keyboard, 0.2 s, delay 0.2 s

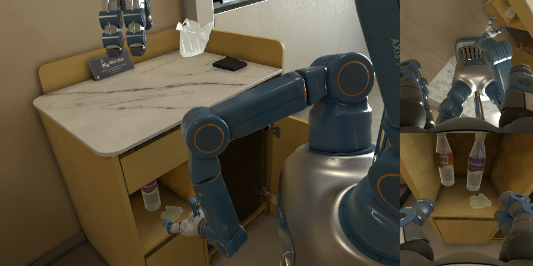R -116 720 726, -65 26 72, 74 0 67, 86, tips 0 -55 116, 15 53 118, -15 53 118. L -101 98 478, 0 100 0, 3 0 100, 115, tips 0 72 116, 15 -71 117, -15 -71 117. Camera 1247, -4 51 86, 100 8 0

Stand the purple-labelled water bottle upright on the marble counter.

R> a12 f6 w22 i2 j2 x10 thumb 0 2 0 index 0 -2 0 middle 0 -2 0
